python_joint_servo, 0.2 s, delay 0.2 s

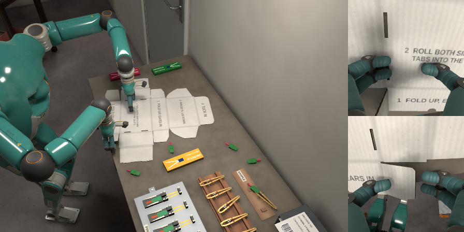R joints 99 61 -71 112 91 -79 152, 459 -104 11, -3 14 -99, 19 -97 -15, 46, tips 0 -32 130, 12 31 131, -12 31 131. L joints 106 60 -81 106 -91 78 -9, 497 131 -3, 1 -3 -100, 21 -98 3, 46, tips 0 33 129, 12 -30 129, -12 -30 128. Torso joints 382. Base. Camera 805 -867 986, -7 69 -72, 100 9 -1
right.servo_j([1.734, 1.063, -1.235, 1.960, 1.581, -1.386, 2.651])
right.gripper.move(0.046)
right.move_thumb(0.000, -0.032, 0.130)
right.move_index(0.012, 0.031, 0.131)
right.move_middle(-0.012, 0.031, 0.131)
left.servo_j([1.847, 1.046, -1.410, 1.845, -1.586, 1.362, -0.150])
left.gripper.move(0.046)
left.move_thumb(0.000, 0.033, 0.129)
left.move_index(0.012, -0.030, 0.129)
left.move_middle(-0.012, -0.030, 0.128)
torso.move(0.382)
base.move(0.000, 0.000, 0.000)

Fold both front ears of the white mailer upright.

right.servo_j([1.735, 1.057, -1.236, 1.953, 1.581, -1.388, 2.649])
right.move_thumb(0.000, -0.032, 0.129)
right.move_index(0.012, 0.032, 0.131)
left.servo_j([1.836, 1.042, -1.415, 1.840, -1.593, 1.349, -0.154])
left.gripper.move(0.041)
left.move_thumb(0.000, 0.029, 0.128)
left.move_index(0.012, -0.028, 0.129)
left.move_middle(-0.012, -0.028, 0.129)
torso.move(0.381)
